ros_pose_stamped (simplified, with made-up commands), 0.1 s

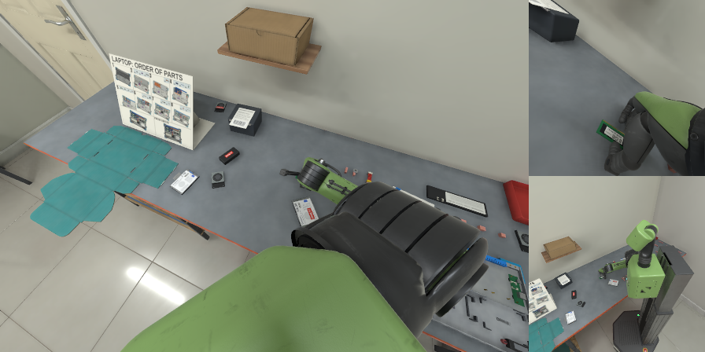R 330 -362 6, 1 -2 -100, 59 -80 3, 23, tips 16 20 106, 17 74 107, 6 44 74, -10 40 66. Base. Camera 107 -36 617, 44 -27 -86, -53 -85 0
pose: {position: {x: 0.3298, y: -0.3619, z: 0.0062}, orientation: {x: 0.950, y: 0.313, z: 0.003, w: 0.013}}
gripper: {position: 0.0233}
thumb: {thumb_x: 0.0162, thumb_y: 0.0203, thumb_z: 0.1060}
index: {index_x: 0.0167, index_y: 0.0735, index_z: 0.1074}
middle: {middle_x: 0.0059, middle_y: 0.0437, middle_z: 0.0743}
ring: {ring_x: -0.0102, ring_y: 0.0404, ring_z: 0.0657}
base: {forward: 0.0000, left: 0.0000, turn_left: 0.000}

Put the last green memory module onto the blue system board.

pose: {position: {x: 0.3295, y: -0.3613, z: -0.0046}, orientation: {x: 0.950, y: 0.312, z: 0.001, w: 0.014}}
gripper: {position: 0.0234}
thumb: {thumb_x: 0.0166, thumb_y: 0.0197, thumb_z: 0.1061}
index: {index_x: 0.0159, index_y: 0.0727, index_z: 0.1076}
middle: {middle_x: 0.0059, middle_y: 0.0437, middle_z: 0.0744}
ring: {ring_x: -0.0102, ring_y: 0.0404, ring_z: 0.0658}
